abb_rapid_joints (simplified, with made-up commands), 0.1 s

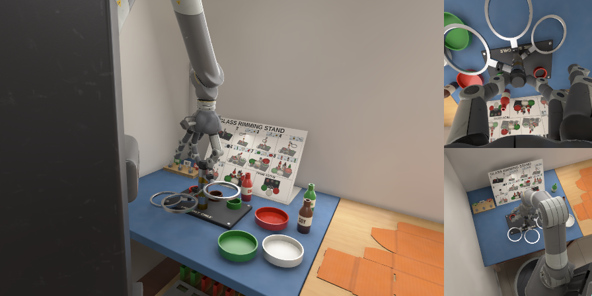R joints 47 26 1 123 -10 36 -86, 369 -312 188, 0 0 -100, 85 53 1, 29, tips 0 -27 175, 30 105 172, 0 25 178, -30 103 173. Torso joints 883. Base. Camera -484 -129 499, 92 -26 -29, -26 -96 5
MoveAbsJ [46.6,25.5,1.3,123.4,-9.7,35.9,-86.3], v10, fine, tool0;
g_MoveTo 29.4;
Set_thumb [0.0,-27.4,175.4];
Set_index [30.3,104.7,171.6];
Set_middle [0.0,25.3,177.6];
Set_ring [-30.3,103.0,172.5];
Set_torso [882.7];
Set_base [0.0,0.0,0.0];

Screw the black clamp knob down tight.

MoveAbsJ [40.4,25.7,-5.6,123.3,-4.2,35.9,-63.6], v300, fine, tool0;
g_MoveTo 14.9;
Set_thumb [0.0,-15.8,171.9];
Set_index [30.3,98.5,174.5];
Set_middle [0.0,4.8,170.4];
Set_ring [-30.3,97.5,174.9];
Set_base [0.2,0.0,0.0];
